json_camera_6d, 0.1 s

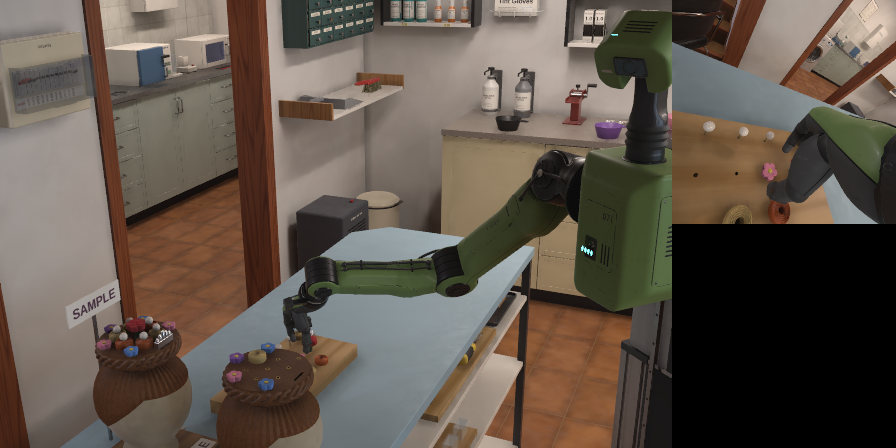R -83 267 1819, 7 93 36, -51 -27 81, 30, tips 15 16 124, 15 77 125, 7 44 74, -10 40 66. Base. Camera 1734, -3 -94 -33
{"arm": {"position": [-0.083, 0.267, 1.819], "rotation": [-0.856, 0.241, -0.458, -0.513, -0.273, 0.814], "gripper": 0.030, "thumb": [0.015, 0.016, 0.124], "index": [0.015, 0.077, 0.125], "middle": [0.007, 0.044, 0.074], "ring": [-0.010, 0.040, 0.066]}, "base": [0.000, 0.000, 0.000]}

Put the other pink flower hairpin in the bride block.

{"arm": {"position": [-0.083, 0.270, 1.820], "rotation": [-0.844, 0.247, -0.476, -0.532, -0.273, 0.802], "gripper": 0.029, "thumb": [0.015, 0.017, 0.124], "index": [0.015, 0.076, 0.125], "middle": [0.007, 0.044, 0.074], "ring": [-0.010, 0.040, 0.066]}, "base": [0.000, 0.000, 0.000]}
